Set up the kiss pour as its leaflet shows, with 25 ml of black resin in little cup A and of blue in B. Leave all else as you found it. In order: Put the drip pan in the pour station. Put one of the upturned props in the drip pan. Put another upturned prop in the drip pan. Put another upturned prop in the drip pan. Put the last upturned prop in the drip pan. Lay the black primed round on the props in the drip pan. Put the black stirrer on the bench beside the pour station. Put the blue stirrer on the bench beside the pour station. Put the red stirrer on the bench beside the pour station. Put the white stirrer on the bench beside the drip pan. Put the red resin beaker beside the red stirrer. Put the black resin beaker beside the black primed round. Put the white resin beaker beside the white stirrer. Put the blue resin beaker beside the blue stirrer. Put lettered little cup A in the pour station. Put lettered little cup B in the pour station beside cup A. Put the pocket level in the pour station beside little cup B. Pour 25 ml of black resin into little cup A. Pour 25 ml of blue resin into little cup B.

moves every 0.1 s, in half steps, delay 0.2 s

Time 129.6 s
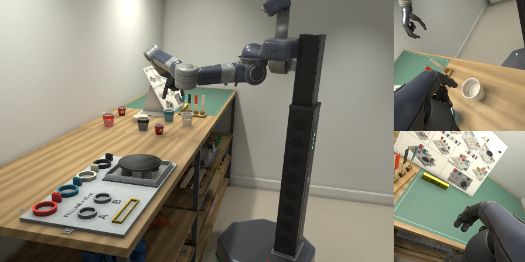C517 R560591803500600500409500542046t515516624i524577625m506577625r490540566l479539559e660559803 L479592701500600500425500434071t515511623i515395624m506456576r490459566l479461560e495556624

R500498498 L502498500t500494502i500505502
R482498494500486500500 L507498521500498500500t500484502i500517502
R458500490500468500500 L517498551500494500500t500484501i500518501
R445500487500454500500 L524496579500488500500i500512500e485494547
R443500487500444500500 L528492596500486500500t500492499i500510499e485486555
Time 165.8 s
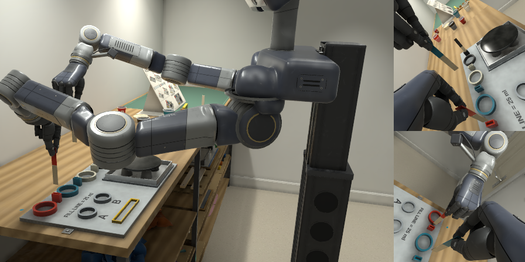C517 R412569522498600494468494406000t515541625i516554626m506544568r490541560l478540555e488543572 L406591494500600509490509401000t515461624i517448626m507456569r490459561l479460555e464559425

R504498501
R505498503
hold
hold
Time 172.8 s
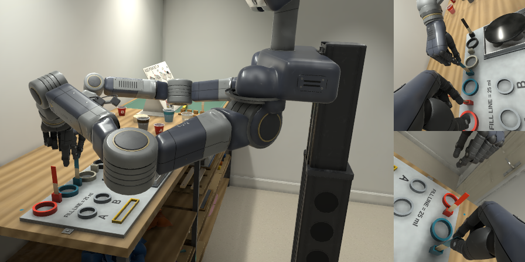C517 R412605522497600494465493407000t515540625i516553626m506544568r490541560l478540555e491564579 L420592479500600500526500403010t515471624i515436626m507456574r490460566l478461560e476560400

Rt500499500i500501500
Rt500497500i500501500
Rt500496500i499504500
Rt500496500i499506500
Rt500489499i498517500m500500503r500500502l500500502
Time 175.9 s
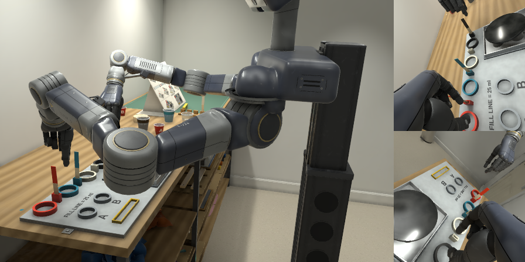C517 R434592566500600500491500400015t515526624i515567625m506544574r490540566l479539560e507558602 L420592479500600500526500403010t515471624i515436626m507456574r490460566l478461560e476560400

B500497499
B501488495
B502475489
B503462483
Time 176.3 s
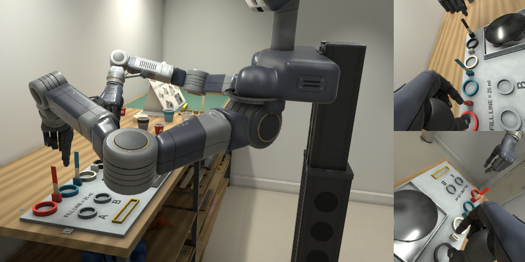C517 R435592567500600500491500400015t515526624i515567625m506544574r490540566l479539560e507558602 L420592480500600500526500403010t515471624i515436626m507456574r490460566l478461560e476560401

B504451478
B504444475
B504440474
B504440473
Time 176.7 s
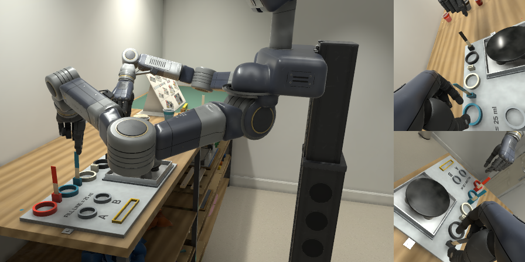C517 R442592593500600500485500401015t515526624i515567625m506544574r490540566l479539560e514558620 L422592506500600500520500402010t515471624i515436626m507456574r490460566l478461560e474560420

B504442474
B504448477
B504456480
B503466484
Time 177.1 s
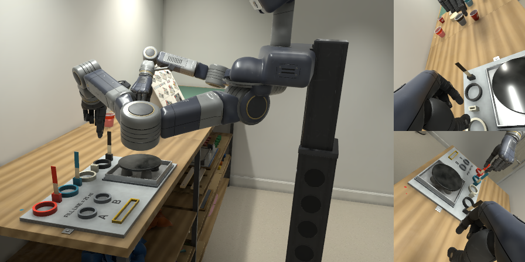C517 R455592628500600500477500403015t515526624i515567625m506544574r490540566l479539560e529558650 L428592544500600499512499401010t515471624i515436626m507456574r490460566l478461560e473560454

B501478490
R500496490502498500500 B501491496
B502493497
B505483492
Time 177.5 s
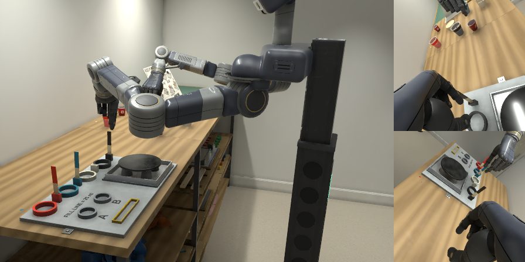C517 R463592647500600499474499403015t515526624i515567625m506544574r490540566l479539560e540558667 L433592564500600499508499400010t515471624i515436626m507456574r490460566l478461560e474560474

B508469486
B511457481
B513448477
B515442475
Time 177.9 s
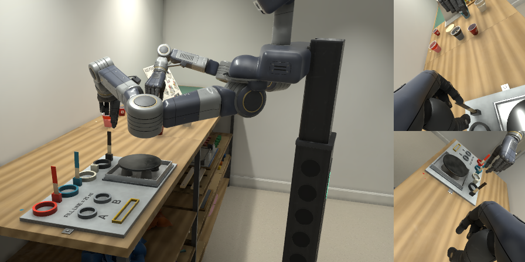C517 R467592661501600501471501404015t515526624i515567625m506544574r490540566l479539560e546558681 L434592579500600500505500400010t515471624i515436626m507456574r490460566l478461560e473560491

B515440474
B515442475
B514447476
B512453479
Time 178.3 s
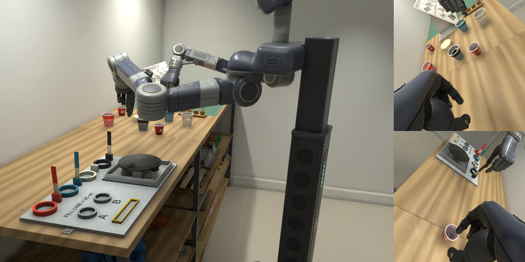C517 R481592697500600500463500407015t515526624i515567625m506544574r490540566l479539560e561558709 L442592618500600499497499400010t515471624i515436626m507456574r490460566l478461560e473560525

B509462483
B507474488
B504487494
B502494497
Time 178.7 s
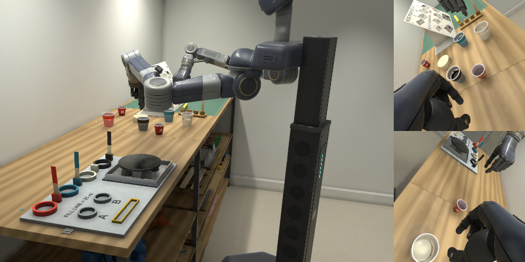C517 R493592721500600499458500409015t515526624i515567625m506544574r490540566l479539560e572558728 L450592644499600499491499400010t515471624i515436626m507456574r490460566l478461560e475560549

B505489495
B512476489
R507504513 B518463482
B521454477
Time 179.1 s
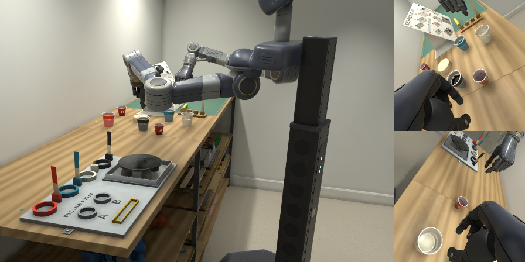C517 R494591722501600501457501410015t515526624i515567625m506544574r490540566l479539560e574558731 L450592646500600501490501400010t515471624i515436626m507456574r490460566l478461560e475560552

B524448475
B526445474
B525445474
B523448475
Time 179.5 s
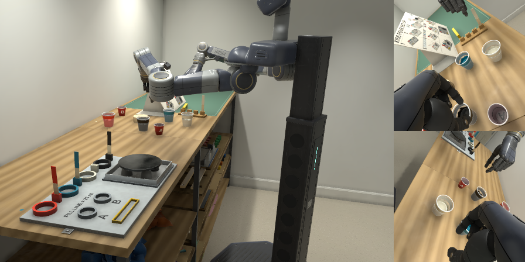C517 R507592755500600500451500413015t515526624i515567625m506544574r490540566l479539560e585558752 L457592682500600499483499401010t515471624i515436626m507456574r490460566l478461560e475560582

B521454477
B518462481
B513472486
B508484492
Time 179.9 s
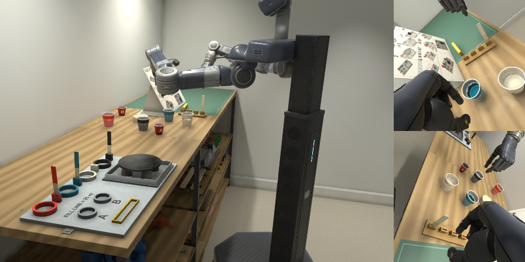C517 R522592784500600500444500417015t515526624i515567625m506544574r490540566l479539560e600558777 L467592715500600499476499403010t515471624i515436626m507456574r490460566l478461560e477560615

hold
hold
hold
hold
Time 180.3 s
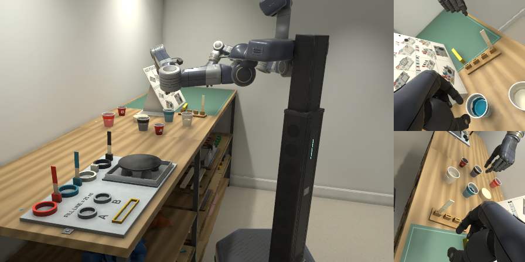C517 R527592792500600500443500418015t515526624i515567625m506544574r490540566l479539560e607558786 L470592724499600499474499404010t515471624i515436626m507456574r490460566l478461560e479560627

hold
hold
hold
hold
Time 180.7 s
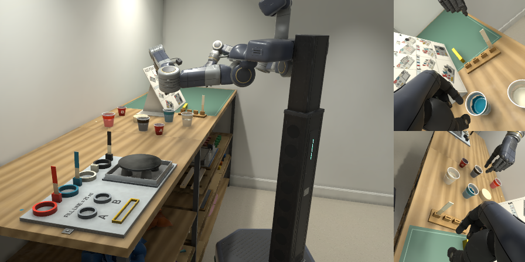C517 R526592792500600500443500418015t515526624i515567625m506544574r490540566l479539560e606558786 L470592724500600500474499404010t515471624i515436626m507456574r490460566l478461560e479560627

hold
hold
R494498477500496500500 L475498492500492500500
R488496453500492500500 L444498483500482500500
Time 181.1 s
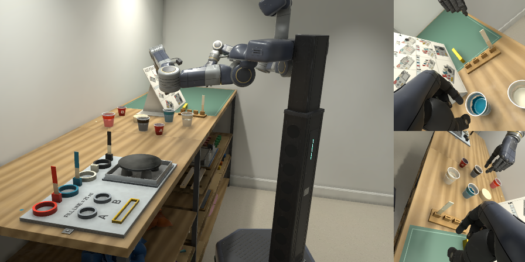C517 R526592791500600500443500418015t515526624i515567625m506544574r490540566l479539560e606558786 L470592723500600500474500404010t515471624i515436626m507456574r490460566l478461560e479560627

R481492431500486500500 L415500472500468500500
R475490418500480500500 L397500466500454500500e502488483
R474494412500476500500e464498488 L392498463500446500500e500482485
R475504418500476502500e464500486 L397496466500444500500e498484492
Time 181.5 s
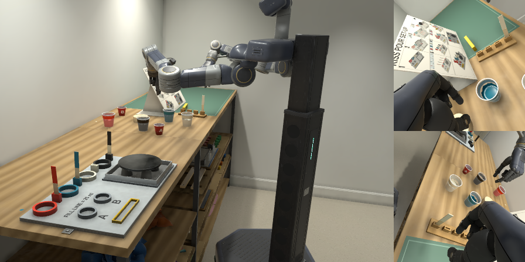C517 R522591778501600500452500412015t515526624i515567625m506544574r490540566l479539560e602559785 L452592719500600499497499400010t515471624i515436626m507456574r490460566l478461560e479559624

R483522440500480502500 L402498469500444502500e500484498
R491534465498484500500 L404498470500442502500e499484504
R499524486 L404498470500442502500e497484513
L402498471500444502500e495480522
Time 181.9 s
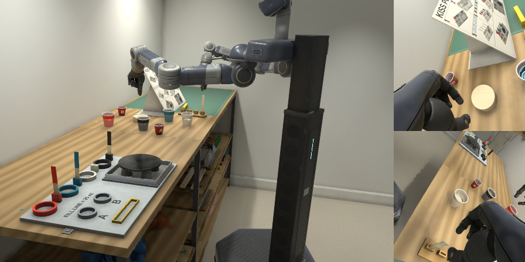C517 R518594765500600501465501406015t515526624i515567625m506544574r490540566l479539560e598560783 L432592712501600500534500406010t515471624i515436626m507456574r490460566l478461560e479556622

L397498468500446502500e493482539
L395496468500450502500e495484553
L411498473498462500500e497488563
L435498481498476500500e500492558
